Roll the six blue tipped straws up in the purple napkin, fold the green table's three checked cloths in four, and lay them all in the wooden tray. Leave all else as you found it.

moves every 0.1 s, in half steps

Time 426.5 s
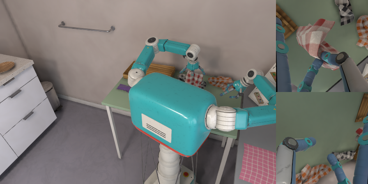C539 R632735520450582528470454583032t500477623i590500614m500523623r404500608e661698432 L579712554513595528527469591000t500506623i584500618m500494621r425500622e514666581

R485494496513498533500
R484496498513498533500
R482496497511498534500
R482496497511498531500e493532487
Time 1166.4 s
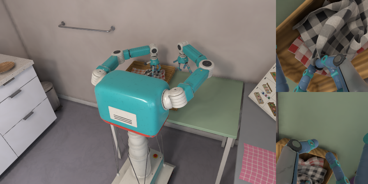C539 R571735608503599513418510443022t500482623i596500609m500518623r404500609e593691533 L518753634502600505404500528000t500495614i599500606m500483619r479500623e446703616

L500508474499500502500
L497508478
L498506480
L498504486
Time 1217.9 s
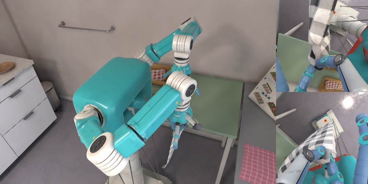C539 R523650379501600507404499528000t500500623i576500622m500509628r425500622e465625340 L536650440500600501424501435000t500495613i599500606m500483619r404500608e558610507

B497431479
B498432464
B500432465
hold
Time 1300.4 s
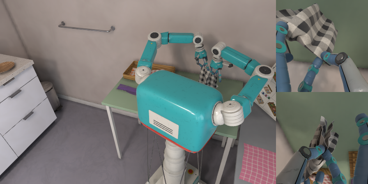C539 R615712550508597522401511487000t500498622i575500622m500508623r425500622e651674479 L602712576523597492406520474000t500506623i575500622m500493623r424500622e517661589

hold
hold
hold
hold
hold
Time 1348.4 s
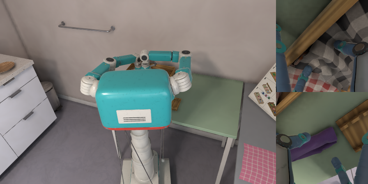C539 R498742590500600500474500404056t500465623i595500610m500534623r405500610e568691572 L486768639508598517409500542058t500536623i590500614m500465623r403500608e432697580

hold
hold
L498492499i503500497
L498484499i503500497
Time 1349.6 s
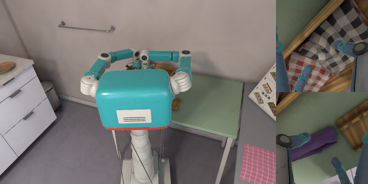C539 R498742590500600500474500404056t500465623i595500610m500534623r405500610e568691572 L483755639508598516409501541058t500536623i593500611m500465623r403500608e425689583

L484468495500498500500
L486470495499498502500e486474502
L490476497
L494484498498498499500
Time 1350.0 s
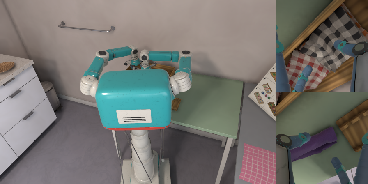C539 R498742590500600500474500404056t500465623i595500610m500534623r405500610e568692572 L480749638507598516408500540058t500536623i593500611m500465623r403500608e421684583

L496490499
hold
hold
R500498497 L500498497
L500498497
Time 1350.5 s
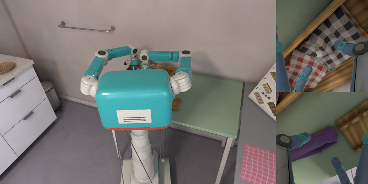C539 R498742590500600500474500404056t500465623i595500610m500534623r405500610e568692572 L479748638508598516408501539058t500536623i593500611m500465623r403500608e420683583

Rt500498500m500502500 Lt500501500m500499500
R497498498500498500500 L496496495502504501500
R495498496 L492494491500508503500
R491496495500496500500 L485492491499512502500m500499500
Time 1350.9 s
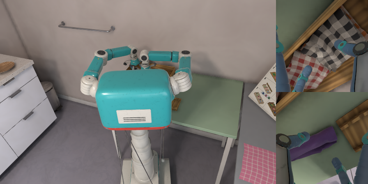C539 R497742589500600500475500403059t500463623i595500610m500536623r405500610e568692572 L478748638507599516409500542059t500537623i593500611m500464623r403500608e419683584

R488496496500496500500 L480492487499516502500
R486498495500496500500 L477492484498518503500
R485498493500494500500 L475490483499520504500
R485498493500494500500 L476490482499520504500
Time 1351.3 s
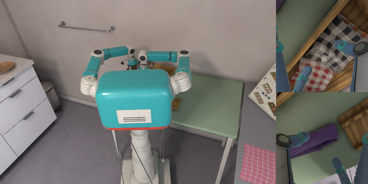C539 R494742589500600500478500402059t500463623i595500610m500536623r405500610e565692573 L473747635507599514416499554060t500537623i593500611m500463623r403500608e413681584

R485498493500496500500 L475490483498520503500
R486498495500496500500 L475492483498520503500
R486498495500494500500 L475492483498520503500
R485498493500494500500 L475490483499520504500
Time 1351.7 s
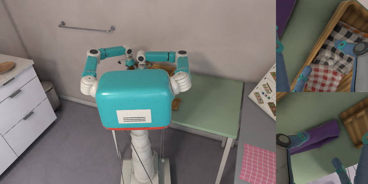C539 R491742588500600499482499402059t500463623i595500610m500536623r405500610e562692573 L468746631506599511425497566060t500537623i593500611m500463623r403500608e406680584

R485496493500496500500 L475490483499520504500
R485496493500494500500 L473490482498522503500
R485498493500494500500 L473492482498522503500
R485498493500494500500 L475492483499520504500
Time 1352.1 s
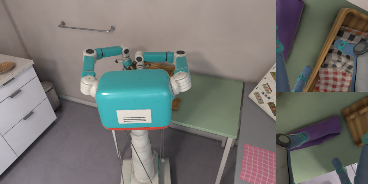C539 R488742587500600499486499401059t500463623i595500610m500536623r405500610e559692574 L462744628505599509437496577060t500537623i593500611m500463623r403500608e400678583

R485498493 L476490482499520504500
R485498493502496501500 L476490482498520503500e475488493
R486498495503494500500 L475492480498520503500e475488493
R486498495501494498500 L476492476499520502500e471490492
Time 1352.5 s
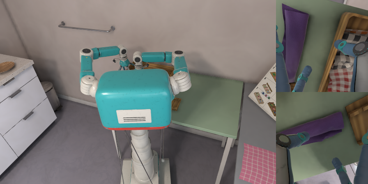C539 R484742586500600500490500400059t500463623i595500610m500536623r405500610e556692574 L456743624504600507449496586060t500537623i593500611m500463623r403500608e394676582

R485498493500494500500 L475494473499520502500
R485498493500494500500 L476496466498520503500
R485498493500496500500 L478500460498522503500
R485498493500496500500 L479498458498522503500
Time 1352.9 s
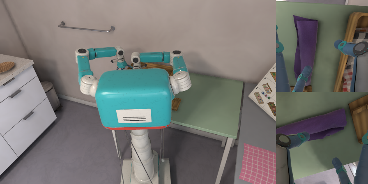C539 R481743585500600500494500400059t500463623i595500610m500536623r405500610e553691574 L451743618503600506464496593060t500537623i593500611m500463623r403500608e387675580

R485498493500494500500 L479498456496520502500
R485496493500494500500 L479498456496520502500
R485496493500494500500 L479500456497520500500
R484498495500496500500 L479500456499520502500
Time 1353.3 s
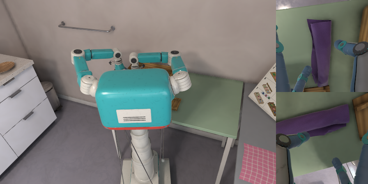C539 R478743584501600500499500400059t500463623i595500610m500536623r405500610e550691575 L446743608502600503479498598060t500537623i593500611m500463623r403500608e380674578

R485498496500496500500 L477500457498520503500
R486498495500494500500 L479498458496520502500e475492486
R488498493 L483498464497516500500e481492488
R491496495502498501500 L486498472499512502500
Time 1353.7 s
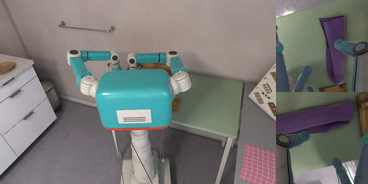C539 R475743583501600499502499400059t500463623i595500610m500536623r405500610e546692575 L441744600501600501493499600060t500537623i593500611m500463623r403500608e375673575

R494496498502498501500 L490496480499510502500
L496498489
R500498497
hold
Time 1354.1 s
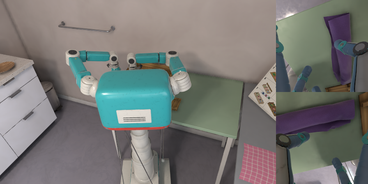C539 R474743583500600500503500400059t500463623i595500610m500536623r405500610e546692575 L440744597500600500498500600060t500537623i593500611m500463623r403500608e373673574

hold
L500498497 B500500499
B503500489
B507500472
L502498501 B510499458
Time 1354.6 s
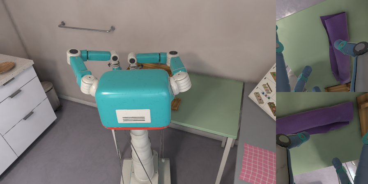C539 R477743584500600500499500400059t500463623i595500610m500536623r405500610e549692574 L443743600501600500501500600060t500537623i593500611m500463623r403500608e376673579

L504498501 B510498457
B508497471
B504495490
R496496495 L495496496
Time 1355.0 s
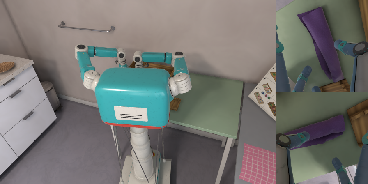C539 R485743588500600500490500401059t500463623i595500610m500536623r405500610e556692570 L454744607500600500511500599060t500537623i593500611m500463623r403500608e385673592

hold
hold
L500498500
hold
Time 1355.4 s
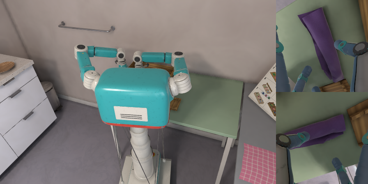C539 R485743588500600500490500401059t500463623i595500610m500536623r405500610e556692571 L454744607500600500511500599060t500537623i593500611m500463623r403500608e384673592

hold
hold
hold
B500500500
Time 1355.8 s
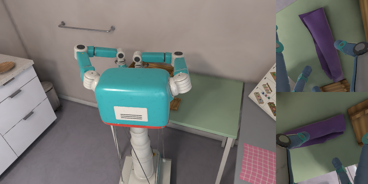C539 R485743588500600500490500400059t500463623i595500610m500536623r405500610e555692571 L453744607500600500510500599060t500537623i593500611m500463623r403500608e384673592

R500504497e500514500 L500504497e496524502
R500518497e500538500 L501518498e492564504
R500534497e499560502 L500534497e489592504
R498542499e499566502 L498544499e492600504
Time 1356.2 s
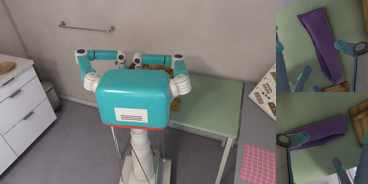C539 R485747588500600500490500400059t500463623i595500610m500536623r405500610e555699571 L453748607501600500510500599060t500537623i593500611m500463623r403500608e383685593

R500542500e499564502 L498544499e495594504
R498534499e499556502 L498534499e498582503
R500520497e499538502 L500518497e499562502
R500504497e500516500 Le500536500
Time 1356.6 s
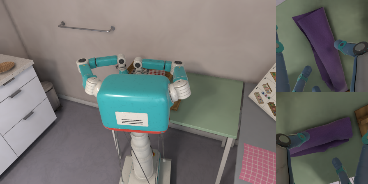C539 R485755588500600500490500401059t500463623i595500610m500536623r405500610e555711571 L453756606500600500510500599060t500537623i593500611m500463623r403500608e382702593

L501496498
hold
hold
hold
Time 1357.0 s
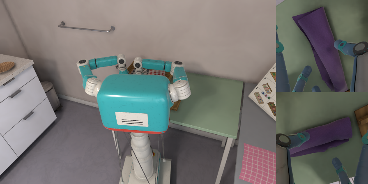C539 R485755588500600500490500401059t500463623i595500610m500536623r405500610e555711571 L453756606500600500510500599060t500537623i593500611m500463623r403500608e382704593

R500502497t500497500m500504500 L498502499t500503500m500497500
R500506497 L500508500
R498512499m500503500 L500512500
R500516500 L501516498
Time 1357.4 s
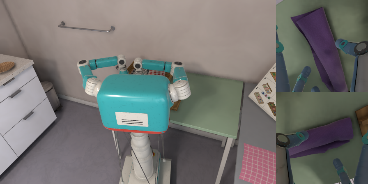C539 R485757588500600500490500401065t500461623i595500610m500539623r405500610e555712571 L453758607500600500510500599065t500539623i593500611m500461623r403500608e382705593

R498520499 L501520498
R498522499 L501522498
R498524499 L500524500
R501522498 L500522500
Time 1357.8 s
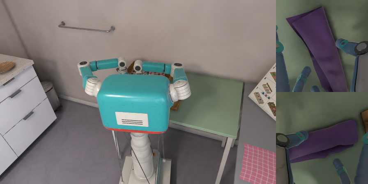C539 R484762588500600500490500400066t500460623i595500610m500539623r405500610e555715571 L453762607500600500510500599065t500539623i593500611m500461623r403500608e382708593

R500522497 L501522498
R498522499 L501522498500502500500
R500520500 L500520500
R501518498 L500518500
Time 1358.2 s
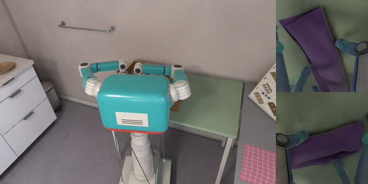C539 R484768588500600500490500401066t500460623i595500610m500540623r405500610e555718570 L454769607500600500511500599065t500539623i593500611m500461623r403500608e382710593

R500514497 L500514497
R500508497 L500510497
hold
hold
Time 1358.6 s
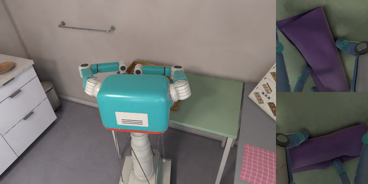C539 R484770588500600500490500401066t500460623i595500610m500540623r405500610e555719570 L454771607500600500511500599065t500539623i593500611m500461623r403500608e383712592

R500498500
hold
hold
hold
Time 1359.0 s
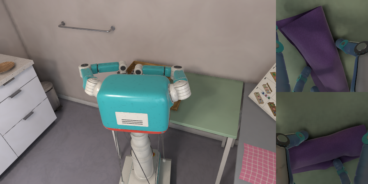C539 R485770588500600500490500401066t500460623i595500610m500540623r405500610e555719569 L454771607500600500511500599065t500539623i593500611m500461623r403500608e383712592

R500498497 L500498500
R500500497 L500500500
L500500497
L500500497
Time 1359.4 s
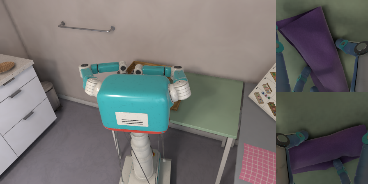C539 R485771588500600500490500401066t500460623i595500610m500540623r405500610e555719569 L454772607500600500511500599065t500539623i593500611m500461623r403500608e383712592

R498500499
hold
hold
Rt500502500i501500499m500498500r498500498 Lt500498500m500502500
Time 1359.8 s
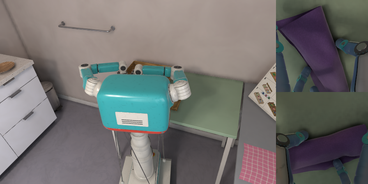C539 R484771588500600500490500401066t500460623i595500610m500540623r405500610e555719569 L454772607500600500511500599065t500539623i593500611m500461623r403500608e383712592

Rt500511500m500490500 Lt500489500m500511500
Rt500512500m500489500 Lt500488500m500512500
Rt500512500m500489500r498500498 Lt500488500m500512500
Rt500512500m500489500 Lt500488500m500512500
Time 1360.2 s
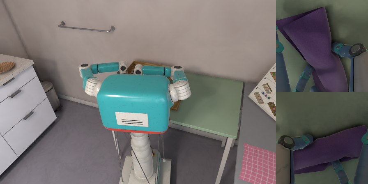C539 R484771588500600500490500401045t500472623i595500610m500530623r406500610e555719569 L454772607500600500511500599044t500528623i593500611m500470623r403500608e383712592

R501500498t500512500m500489500 Lt500488500m500512500
Rt500512500m500489500 Lt500488500m500512500
Rt500505500m500489500 Lt500494500m500513500
Rt500506500m500490500 Lt500494499m500506499
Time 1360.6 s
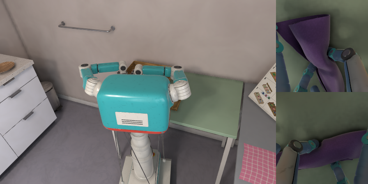C539 R484771588500600500490500401022t500484624i595500610m500519623r406500610e555719569 L454771607500600500511500599022t500517624i594500611m500481624r403500608e383712592

R501500498t500506497i501500499m500494497r498500498 Lt500493497i502500498m500508496
Rt500513494i499500501m500487493r501500501 L500500500t500488494i500500499m500514492r503500502
Rt500517492i496500503m500481489r504500503 L498498499t500484492i497500502m500521489r506500505
Ri494500505r505500504 L498498499i496500503m500520490
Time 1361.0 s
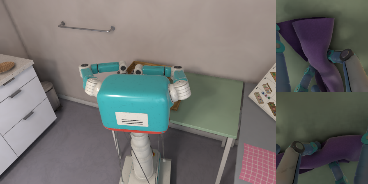C539 R485771588500600500490500401012t500488622i594500611m500514621r407500611e555719569 L454771607500600500511500599015t500513622i592500612m500484622r406500610e383712592

Rt500512494i494500504m500486493r505500504 Lt500489494i496500503m500516492r505500504
R500502497t500508496i495500504m500493497r505500504 Lt500496498i499500501m500508497r505500504
R500500497r502500502 L499504502t500499500i502500498m500505499r505500504
Rt500505497m500497499r499500500 L499502502i504500497m500505498r502500502
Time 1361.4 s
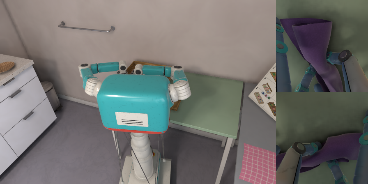C539 R484770588500600500490500401009t500489623i587500616m500511621r413500616e555719569 L454771607500600500511500599008t500508621i586500617m500487622r412500615e383712592

R498500499500500500500t500506497i502500498m500495498r498500498 L499500502i505500497r499500499
Lt500498499r497500497
R501498498t500505498i503500497m500496499r500500499 L498500499i504500497
R501498498i504500497r502500501 Li501500499
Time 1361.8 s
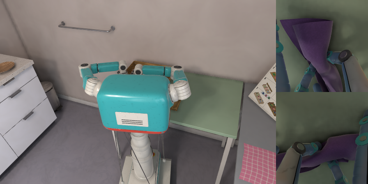C539 R484770588500600500489500401010t500489623i586500617m500512621r412500615e555719569 L454770607500600500511500599010t500509621i590500614m500486622r413500616e383712592

hold
Ri505500496
Rt500506497m500495498r499500500 Li499500501
Rr499500500 L499500502i498500501m500507497
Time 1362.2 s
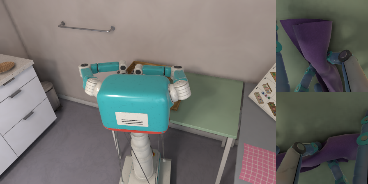C539 R484770588500600500489500401010t500489623i588500616m500512621r413500616e555719569 L454770607500600500511500599009t500509621i590500614m500486622r413500616e383712592

Lt500497499i499500501m500508497
Lt500498499m500507497
Rr499500499
L500498500i502500499
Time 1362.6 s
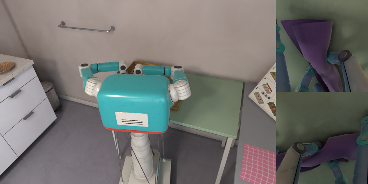C539 R484770588500600500489500401009t500490623i588500616m500512621r413500616e555719569 L454770607500600500511500599009t500508621i589500615m500486622r413500616e383712592

hold
Rt500506497i503500498m500493497r502500501 L498500499t500497499m500507497
Rm500494497 Li501500499r497500498
Ri502500498m500493497r503500502 L500500500t500498499m500506498
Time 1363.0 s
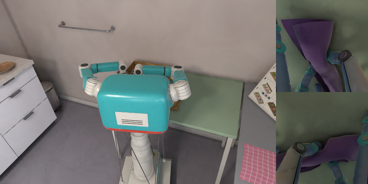C539 R484770588500600500489500401009t500490623i589500615m500512621r413500616e555719569 L454770607500600500511500599008t500509621i589500615m500487621r413500616e383711592

R500498500m500495498 Lt500497499
Rm500495498r501500500 Lt500498499m500505498
Ri498500502 L498498499t500497498m500506497r498500499
R500500497t500506497i495500503m500493497 Lt500496498m500507497
